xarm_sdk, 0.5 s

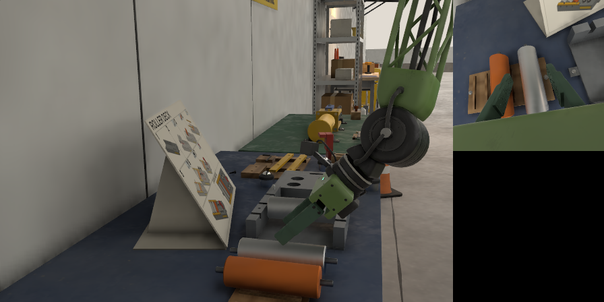R 900 15 81, 55 -46 -70, -65 -76 0, 66. Base. Camera 1278 673 384, -37 -90 -21, -92 39 -3
arm.set_servo_cartesian([900.3, 15.4, 81.2, 180.0, -45.9, -40.3])
arm.set_gripper_position(536)
base.move(0.0, 0.0, 0.0)

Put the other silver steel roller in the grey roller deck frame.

arm.set_servo_cartesian([909.5, 8.4, 35.5, 179.9, -45.9, -40.7])
base.move(-0.1, 0.0, 0.0)
